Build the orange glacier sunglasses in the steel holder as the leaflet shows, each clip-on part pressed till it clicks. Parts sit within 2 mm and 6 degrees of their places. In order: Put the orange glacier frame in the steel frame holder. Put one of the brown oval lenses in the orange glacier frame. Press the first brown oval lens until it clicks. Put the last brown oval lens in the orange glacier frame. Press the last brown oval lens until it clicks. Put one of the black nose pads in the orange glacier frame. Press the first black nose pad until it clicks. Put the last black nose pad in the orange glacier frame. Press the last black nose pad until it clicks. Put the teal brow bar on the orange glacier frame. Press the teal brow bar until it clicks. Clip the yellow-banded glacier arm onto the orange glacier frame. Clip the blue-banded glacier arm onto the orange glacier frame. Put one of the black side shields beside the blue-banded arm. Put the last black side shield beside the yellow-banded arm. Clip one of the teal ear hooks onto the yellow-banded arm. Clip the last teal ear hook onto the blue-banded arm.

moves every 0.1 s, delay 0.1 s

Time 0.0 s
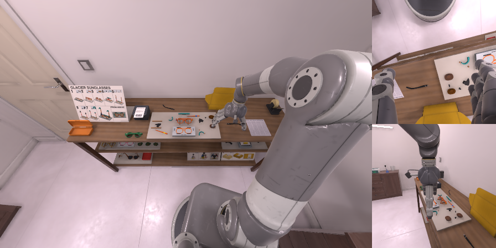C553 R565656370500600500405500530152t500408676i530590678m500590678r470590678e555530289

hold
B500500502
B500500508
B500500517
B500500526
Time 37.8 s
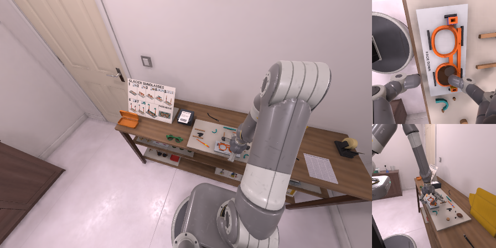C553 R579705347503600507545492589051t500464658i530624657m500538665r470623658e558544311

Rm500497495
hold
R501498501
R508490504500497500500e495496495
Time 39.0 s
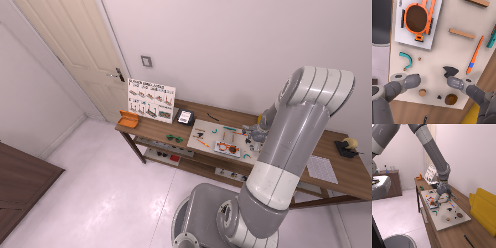C553 R613695361501600504507496600047t500463658i530624657m500534660r470623658e572547311

R552512523500484500500
R548513521500485499500
R540514518501487500500
R529513513501489500500
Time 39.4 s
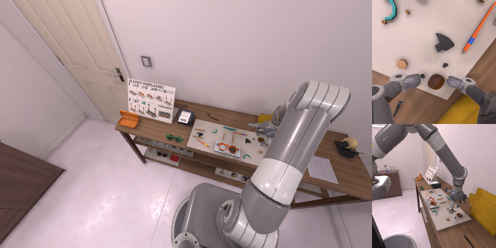C553 R635701371499600503482497598047t500463658i530624657m500534660r470623658e587560316

R519511508501492499500
R509506504
hold
hold
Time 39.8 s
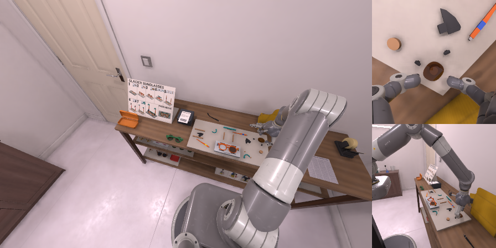C553 R643705374499600503473497596047t500463658i530624657m500534660r470623658e594569318

R499500500500500500500
hold
hold
R499504500
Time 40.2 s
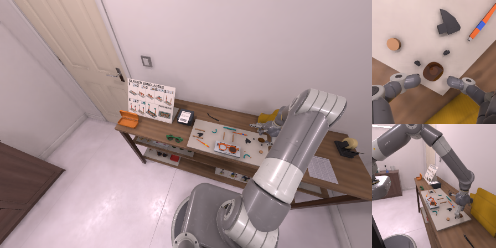C553 R642705374499600503473497596047t500463658i530624657m500534660r470623658e594569318

R499508500500501500500
R499513501
R500514500
R500511500
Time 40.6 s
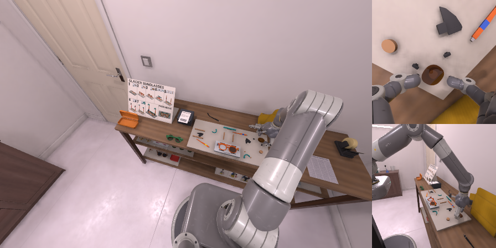C553 R642709374499600503474497596047t500463658i530624657m500534660r470623658e595571319

R500507500
R500503500
hold
hold
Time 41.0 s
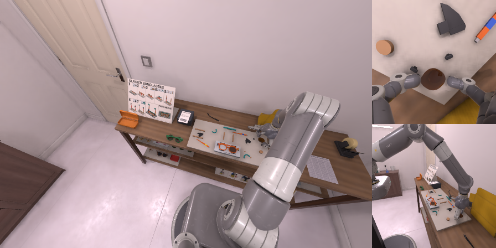C553 R642712374499600503474497596047t500463658i530624657m500534660r470623658e596573320

Rm500499500r500501498
Rt500504500m500495500
hold
Rm500495500
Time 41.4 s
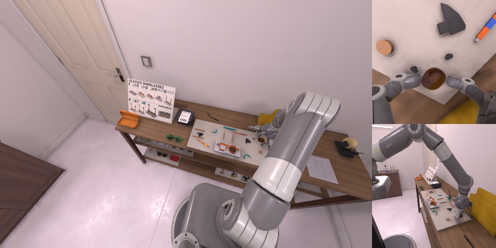C553 R642712374499600503474497596043t500465658i530624657m500532660r470620661e596573320

Rm500499500
Rt500503499i500498502m500497499r500504497
Ri500493506r500501499
R500499500t500504499i500493506r500498501
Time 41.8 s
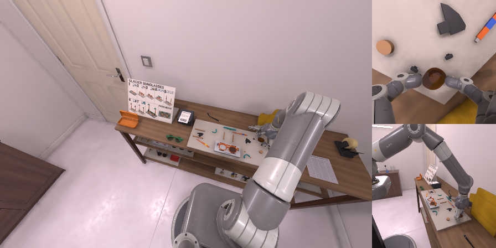C553 R642712374499600503474497596040t500467658i530624658m500530660r470621661e596573320

R500497500i500492506m500496499r500496503
R500493500i500492506r500493505
R500489500i500493505r500492506
R500488500i500493504r500493505
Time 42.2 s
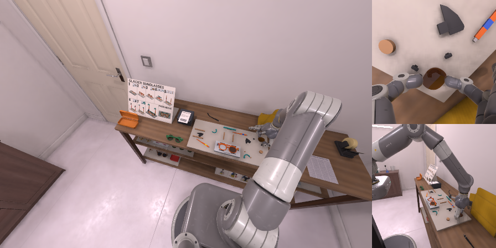C553 R642709374499600503474497596039t500468658i530614666m500530660r470615664e595572319

R499488500i500495503r500494504
R499492500
R500496500
Re497500502
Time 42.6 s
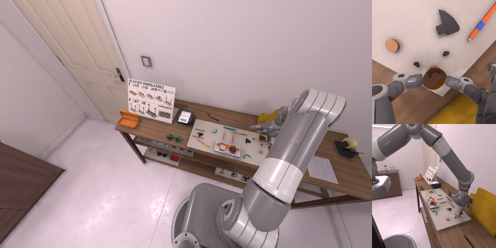C553 R642705374499600503474497596039t500468658i530608669m500530660r470609669e594569318

hold
hold
R499499499
R492491498
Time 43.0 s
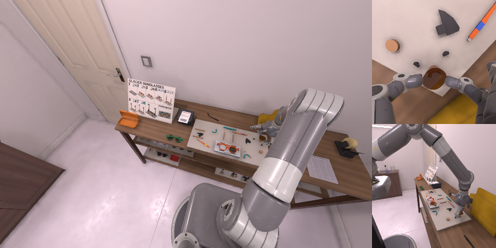C553 R642705374499600503474497596039t500468658i530608669m500530660r470608669e594569319

R483483496
R469480493
R458482491500501500500
R451487490
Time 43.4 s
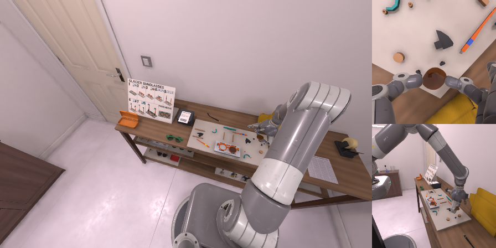C553 R632698372499600504474496596039t500468658i530608669m500530660r470608669e588561316

R446493489
R445498488
R445501488
R445503488
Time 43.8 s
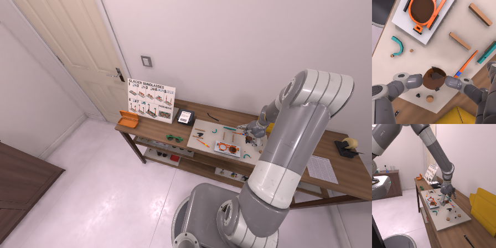C553 R608696367500600504475496597039t500468658i530608669m500530660r470608669e576550313

R446506488
R446509489
R447511489
R453511490
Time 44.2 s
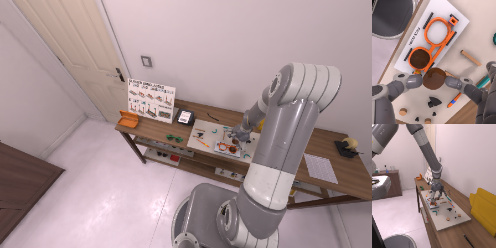C553 R584699362500600504475496597039t500468658i530608669m500530660r470608669e564546312

R460512491
R471512493500499501500
R481510496
R491505498
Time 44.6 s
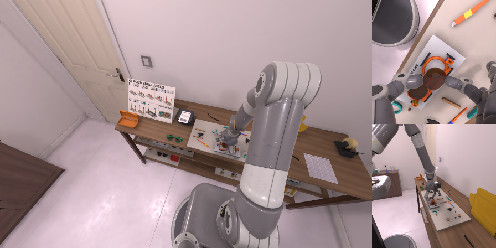C553 R568704358499600504474496597039t500468658i530608669m500530660r470608669e556546314

R497501499
hold
hold
hold
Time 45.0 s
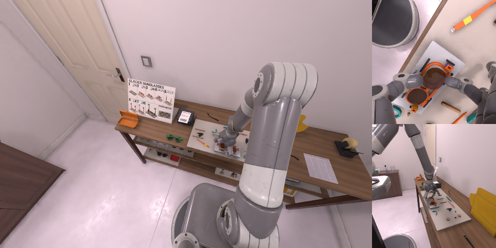C553 R566705358499600504474496597039t500468658i530608669m500530660r470608669e555546315

R501499500
R501500500
R500502500
R500504500
R500504500
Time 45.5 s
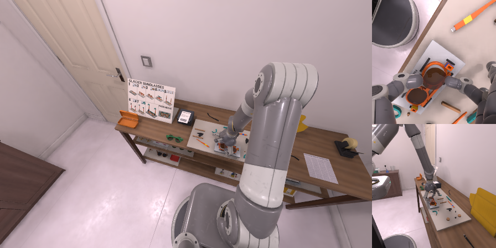C553 R566705358499600504474496597039t500468658i530608669m500530660r470608669e555547315

hold
hold
R500500500
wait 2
Rt500501500m500498499
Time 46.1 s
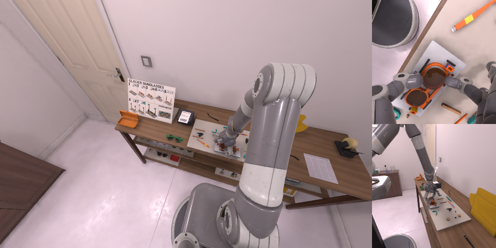C553 R566706358499600504474496597039t500468658i530608669m500530660r470608669e556547316

Rt500499500m500499500
Rt500498500m500502500
Rt500497500m500503500
R500498500t500497500m500503500
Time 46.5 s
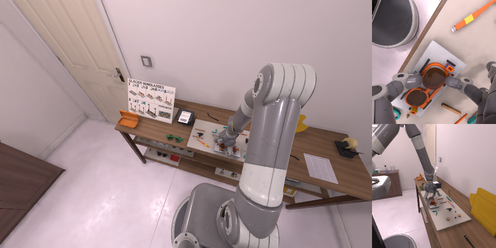C553 R566706358499600504474496596042t500466658i530608669m500532660r470608669e556547316

R500495500i500501499r500501499
R500493500i500509494r500508494
R500493500i500512492r500512491
R500496500i500511492r500512491
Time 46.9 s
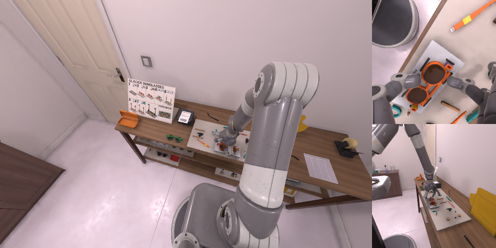C553 R566704358499600504474496596046t500464658i530613666m500534660r470612666e555546314

Ri500508493r500508494
Ri500506495r500506496
hold
R500500499
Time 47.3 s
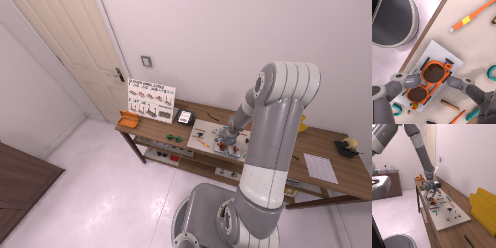C553 R566703358499600504474496596047t500464658i530624658m500534660r470623658e555545314

R501503496r500501499
R502506492501500500500
R503505488502500500500
R503502486502500500500
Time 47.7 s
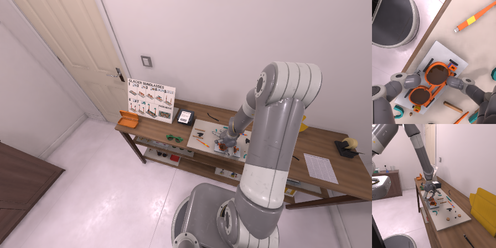C553 R567705356499600505474495596047t500464658i530625657m500534660r470625657e556546314

R503502488502500501500
R502504493
R501507497
R500509499
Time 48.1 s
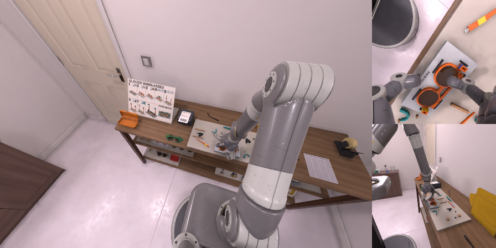C553 R568706352498600507474493596047t500464658i530625657m500534660r470625657e560545312

R500510500
R500511499
R500511499
R500511499
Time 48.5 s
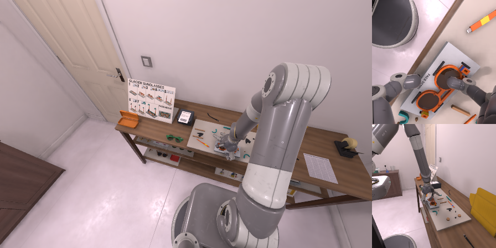C553 R568708352498600508474492596047t500464656i530625657m500534657r470625657e561547314

Rm500500505
R500510499t500499503
R500504499t500499504m500500506
R500497499
R500492499m500501505
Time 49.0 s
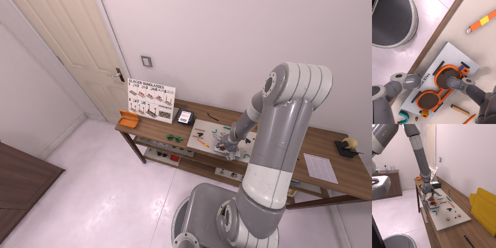C553 R568707352498600508474492596046t500464658i530625657m500533659r470625657e561546313

R500490499m500502504
R500492500t500501499m500500499
Rm500499497
hold
